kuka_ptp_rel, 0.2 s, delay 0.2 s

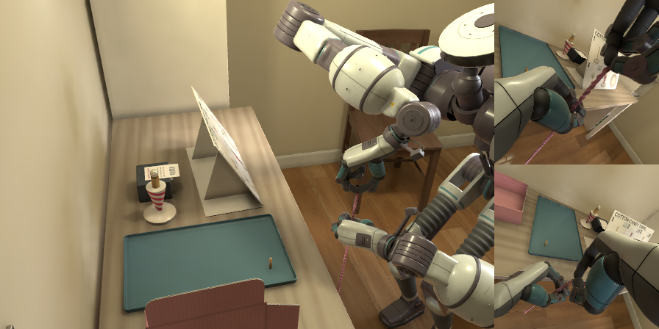R joints 153 20 -101 127 91 -105 145, 544 22 1005, -1 0 -100, 73 -69 0, 0, tips 24 47 134, 28 66 136, 9 55 81. L joints 57 44 -28 125 94 -56 35, 540 8 885, -48 -75 -45, -84 54 0, 0, tips 22 -51 153, 34 -62 154, 9 -63 154. Torso joints 318. Base. Camera 1269 715 1759, -40 -71 -57, -87 50 0

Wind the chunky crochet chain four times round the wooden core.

L: SET_thumb({thumb_x -0.4, thumb_y 2.9, thumb_z 0.9})
L: SET_index({index_x 0.3, index_y -1.7, index_z 0.3})
L: SET_middle({middle_x 0.3, middle_y -2.2, middle_z 0.5})
